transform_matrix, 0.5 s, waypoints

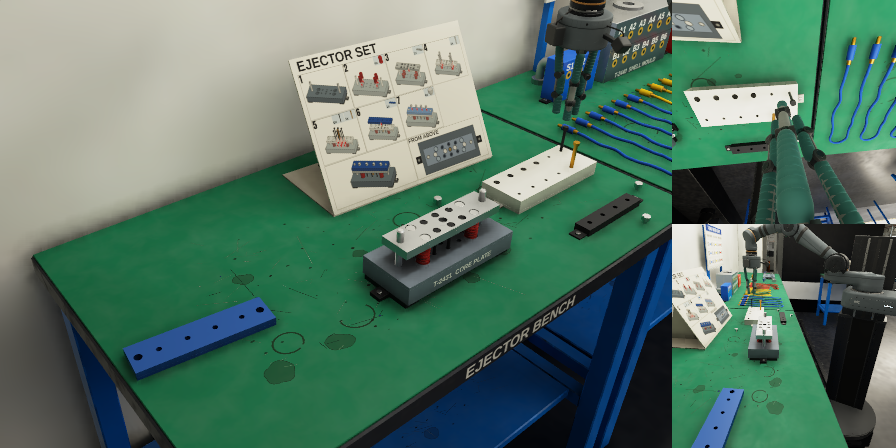R 118 -622 134, -1 1 -100, -35 -94 -1, 26. Base. Camera 790 575 722, -13 -82 -56, -99 16 0
matrix: 0.939 -0.345 -0.005 0.118 -0.345 -0.939 0.010 -0.622 -0.009 -0.008 -1.000 0.134; gripper: 0.026
base: 0.000 0.000 0.000

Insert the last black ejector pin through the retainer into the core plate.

matrix: 0.938 -0.345 -0.017 0.104 -0.345 -0.939 0.009 -0.635 -0.019 -0.003 -1.000 0.118
